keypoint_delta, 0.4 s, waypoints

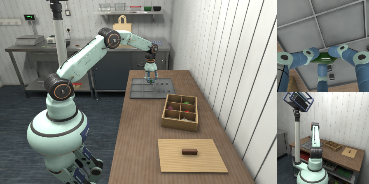R 84 577 1207, 0 100 0, 75 0 67, 21, tips 0 -15 146, 17 9 146, -19 10 147. Base. Camera 673, -1 49 87, 100 1 0

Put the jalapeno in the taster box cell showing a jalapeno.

R535500356509501511492501485t500504498i492499497m510495496 B500500500
